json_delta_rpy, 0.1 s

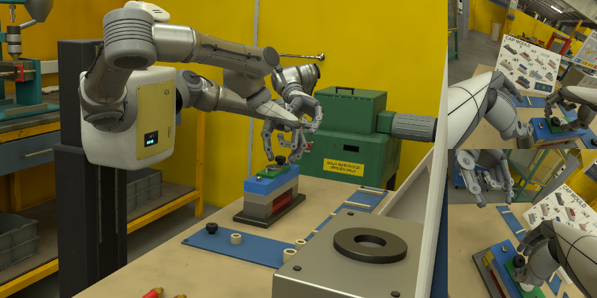R 555 -112 133, 0 0 -100, 92 39 0, 34, tips 14 26 134, 25 76 136, 7 76 135, -11 43 71. L 561 18 180, -1 -81 -58, -100 2 0, 30, tips 13 -18 134, 16 -83 135, 7 -47 80, -11 -43 71. Base. Camera 963 -1408 484, -39 89 -24, 91 41 3

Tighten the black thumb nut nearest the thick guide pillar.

{"right": {"grip": 0.32, "thumb": {"thumb_x": 0.0, "thumb_y": 1.0, "thumb_z": 0.0}, "index": {"index_x": 0.0, "index_y": -1.9, "index_z": 0.0}, "middle": {"middle_x": 0.0, "middle_y": -1.8, "middle_z": -0.1}}}
